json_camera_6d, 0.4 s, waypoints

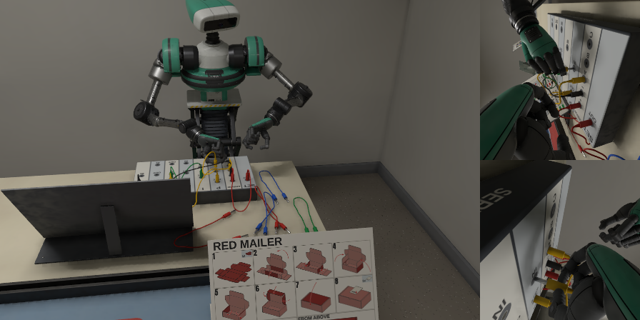R -97 16 1697, 12 82 -55, 99 -7 11, 2, tips 17 34 107, 18 56 108, 6 45 62, -10 43 56, -22 42 51. L 66 -39 1688, -3 93 -35, 100 2 -4, 15, tips 17 -26 106, 17 -68 107, 7 -44 74, -10 -41 66, -21 -39 59. Base. Camera 924, 0 -88 -48
{"right": {"position": [-0.097, 0.016, 1.697], "rotation": [-0.055, 0.563, 0.825, 0.991, -0.070, 0.114], "gripper": 0.002, "thumb": [0.017, 0.034, 0.107], "index": [0.018, 0.056, 0.108], "middle": [0.006, 0.045, 0.062], "ring": [-0.010, 0.043, 0.056], "little": [-0.022, 0.042, 0.051]}, "left": {"position": [0.066, -0.039, 1.688], "rotation": [0.027, 0.355, 0.935, 0.999, 0.023, -0.038], "gripper": 0.015, "thumb": [0.017, -0.026, 0.106], "index": [0.017, -0.068, 0.107], "middle": [0.007, -0.044, 0.074], "ring": [-0.010, -0.041, 0.066], "little": [-0.021, -0.039, 0.059]}, "base": [0.000, 0.000, 0.000]}

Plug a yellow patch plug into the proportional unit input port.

{"right": {"position": [-0.097, 0.028, 1.704], "rotation": [-0.059, 0.544, 0.837, 0.991, -0.069, 0.115], "gripper": 0.000, "thumb": [0.019, 0.051, 0.097], "index": [0.023, 0.039, 0.096], "middle": [0.006, 0.045, 0.063], "ring": [-0.010, 0.043, 0.056], "little": [-0.022, 0.042, 0.051]}, "left": {"position": [0.066, -0.040, 1.688], "rotation": [0.028, 0.354, 0.935, 0.999, 0.023, -0.038], "gripper": 0.015, "thumb": [0.017, -0.026, 0.106], "index": [0.017, -0.068, 0.107], "middle": [0.007, -0.044, 0.074], "ring": [-0.010, -0.041, 0.066], "little": [-0.021, -0.040, 0.059]}, "base": [0.000, 0.000, 0.000]}
